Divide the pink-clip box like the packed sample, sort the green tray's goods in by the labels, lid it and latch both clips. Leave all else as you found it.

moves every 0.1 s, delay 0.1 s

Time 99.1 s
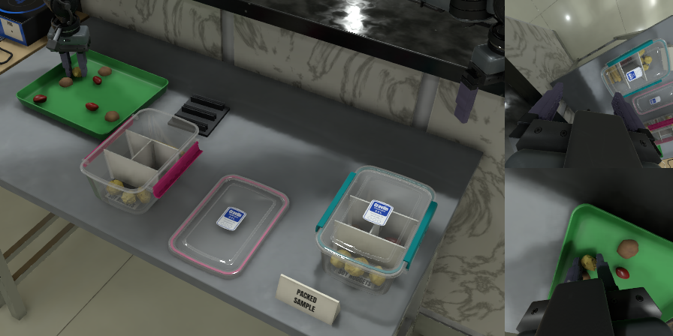C543 R385741599500600500600500503029e380617547 L604672473500600500406500466094e538626534

R499468498e466496479
R502458493500501499500
R507459478500503499500
R513467463499505500500
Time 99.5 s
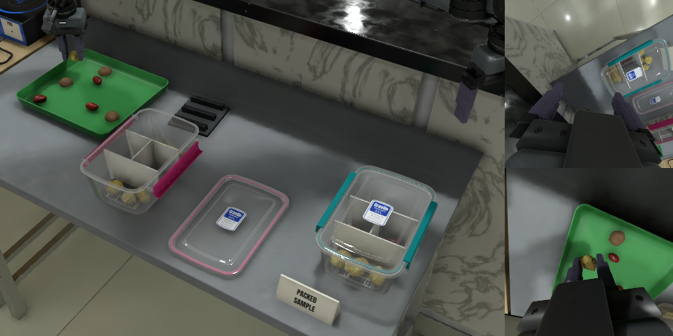C543 R385726597500600501600500502029e367615537 L604672473500600500406500466094e538626534

R518479452499506500500
R521488448500507500500
R521492444500507500500
R521492445499507499500
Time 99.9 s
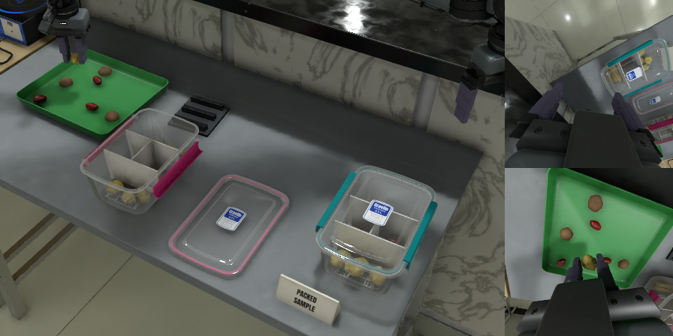C543 R393717576499600501600501492029e356614520 L604672473500600500406500466094e538626534

R520493445499508499500
R521493446500508500500
R521494445500507500500e491491469
R521494445500507500500
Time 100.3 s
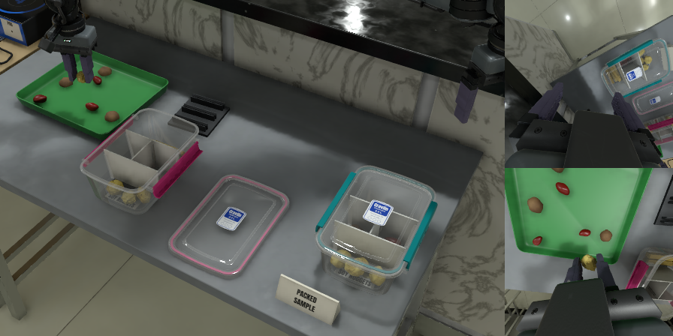C543 R402714552500600500598500481029e350610506 L604672473500600500406500466094e538626534

R520495445500507500500
R520496446500507500500
R520497446500507499500
R521498445500508499500
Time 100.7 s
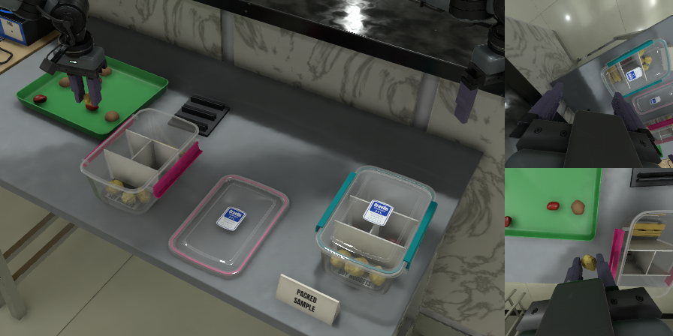C543 R412712528500600500596500470029e347606495 L604672473500600500406500466094e538626534

R520498445500508500500
R520498446500507500500
R520498447501507500500
R520501448501507500500
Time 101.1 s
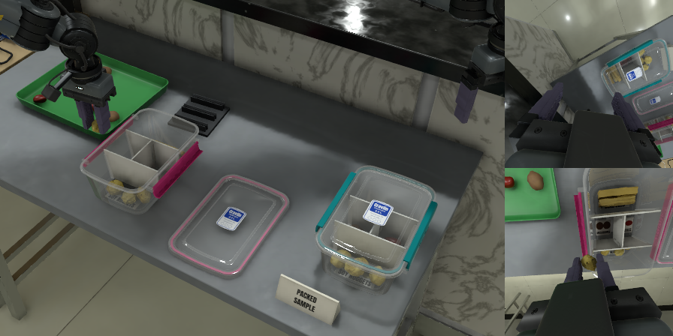C543 R421711504500600500591499459029e346605492 L604672473500600500406500466094e538626534

R516512458500505500500
R511524471500503500500
R505533486
R502537495
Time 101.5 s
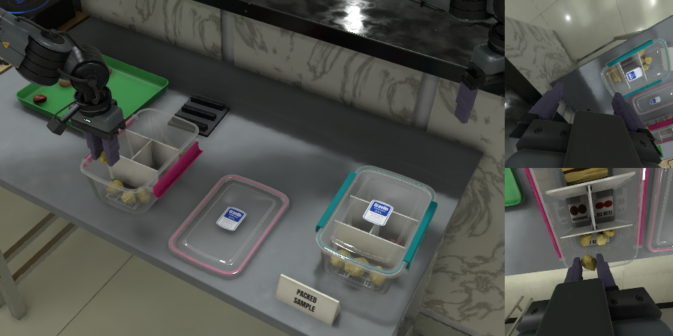C543 R427718488500600500588500453029e353610491 L604672473500600500406500466094e538626534

R500536501
R500531501500500500504
R500524500
R500516500499500500507
